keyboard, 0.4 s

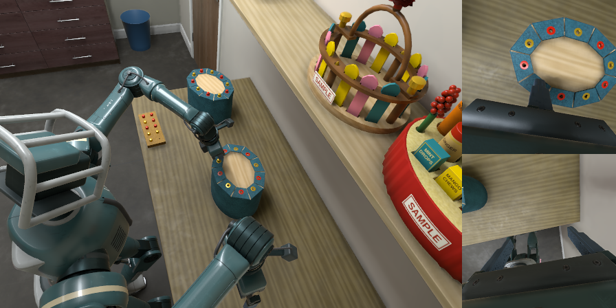R 66 668 182, 0 100 0, 33 0 -94, 110. L 24 887 679, 31 94 11, 33 0 -94, 0. Base. Camera 1080, 6 79 61, 100 -7 0

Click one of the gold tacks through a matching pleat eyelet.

L> f6
